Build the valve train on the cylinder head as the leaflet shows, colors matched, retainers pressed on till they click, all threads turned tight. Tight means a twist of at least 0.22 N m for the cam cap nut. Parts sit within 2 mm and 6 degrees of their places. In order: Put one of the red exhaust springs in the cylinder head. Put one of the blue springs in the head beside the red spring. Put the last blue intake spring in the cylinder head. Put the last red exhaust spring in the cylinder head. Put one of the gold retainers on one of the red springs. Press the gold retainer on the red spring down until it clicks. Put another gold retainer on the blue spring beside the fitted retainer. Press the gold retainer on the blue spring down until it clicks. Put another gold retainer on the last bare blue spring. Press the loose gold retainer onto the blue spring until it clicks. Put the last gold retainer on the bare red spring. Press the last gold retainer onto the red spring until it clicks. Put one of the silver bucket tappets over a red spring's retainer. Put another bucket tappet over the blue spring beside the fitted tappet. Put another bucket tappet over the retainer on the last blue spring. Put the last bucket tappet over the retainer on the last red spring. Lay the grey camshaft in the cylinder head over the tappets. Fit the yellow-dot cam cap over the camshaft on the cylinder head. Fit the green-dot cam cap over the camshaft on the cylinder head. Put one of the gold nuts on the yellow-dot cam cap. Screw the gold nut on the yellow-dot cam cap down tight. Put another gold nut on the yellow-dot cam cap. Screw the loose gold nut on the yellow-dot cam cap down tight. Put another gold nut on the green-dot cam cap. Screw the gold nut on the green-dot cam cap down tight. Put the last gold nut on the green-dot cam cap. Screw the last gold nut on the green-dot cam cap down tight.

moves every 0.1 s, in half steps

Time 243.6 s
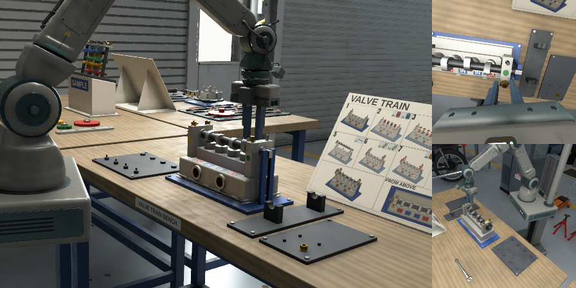C513 R523569564500600500577500436023e450466540

R499500498499384498500
R499500498499384498500
R500500500500384500500
R502500499500382500500
R502500499500382500500
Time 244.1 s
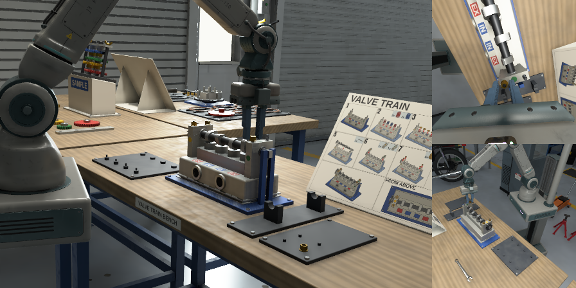C513 R523569564500600500586500551023e453465533

R499500498500384500500
R499500498502388499500
R500500500502402499500
R500500500499422498500
R500500500499448498500
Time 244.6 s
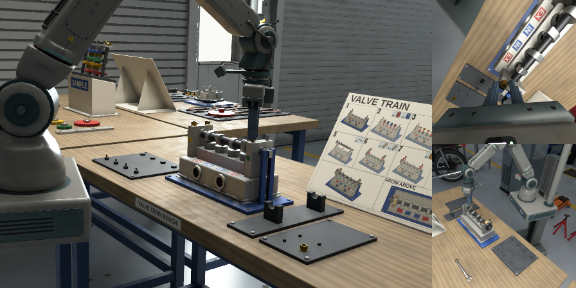C513 R523569564500600500514500599023e456466526

R500500500500472500477
R500500500501488502500
hold
hold
hold
hold
